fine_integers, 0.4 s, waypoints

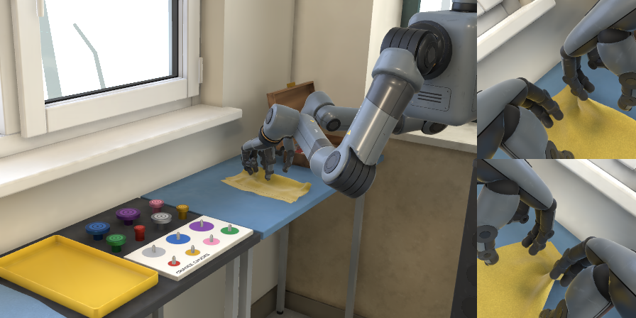R 524 81 50, -2 15 -99, 92 39 4, 42, tips 16 18 123, 26 76 125, 6 76 125, -13 40 66. L 514 165 54, 4 -14 -99, -99 12 -5, 43, tips 17 -17 123, 26 -76 125, 6 -76 125, -13 -41 67. Base. Camera -543 1459 618, 63 -71 -30, -74 -67 3
52421,8090,5020,-16678,-25394,-1713,4202,1627,1783,12340,2620,7623,12479,560,7648,12480,-1308,3984,6636,51419,16506,5412,20354,-22947,2006,4271,1652,-1701,12339,2621,-7628,12492,560,-7618,12488,-1313,-4053,6675,0,0,0

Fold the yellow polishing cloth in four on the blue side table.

53026,9419,1917,-15369,-26030,-1411,4184,1636,1759,12341,2610,7614,12478,560,7658,12476,-1335,3989,6584,51192,16731,2167,20473,-22644,1944,4303,1660,-1668,12339,2603,-7589,12490,560,-7628,12484,-1333,-4006,6608,2,0,-4
